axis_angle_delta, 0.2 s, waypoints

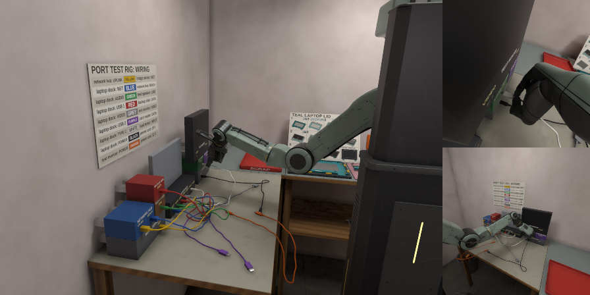R 397 681 84, 2 35 -94, 100 -1 1, 0, tips 22 46 129, 25 64 131, 8 54 75, -13 52 67. Base. Camera -871 312 545, 94 23 -27, 24 -97 1

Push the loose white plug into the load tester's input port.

position: 0.0 0.5 0.1; rotation: 0.90 -0.06 0.43 0.2; thumb: 0.1 0.5 -0.3; index: 0.1 -0.6 -0.4; middle: 0.0 0.0 0.0; ring: 0.0 0.0 0.0
base: 0.0 0.0 0.0
